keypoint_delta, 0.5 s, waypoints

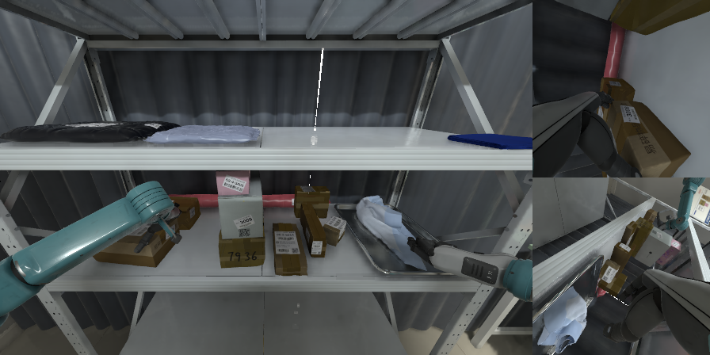R 399 313 347, 25 26 93, -97 0 26, 32, tips 15 14 125, 15 79 125, 7 43 74. L -330 355 441, -58 82 6, -11 -1 -99, 96, tips 15 36 107, 21 -128 108, 4 -129 109. Base. Head 0 22. Camera 425, 0 37 93, 100 0 0

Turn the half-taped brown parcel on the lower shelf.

R500500500504500499496500501t500500500i500500500m500500500 L500500500500501500500501500t500496502i500514509m500516511
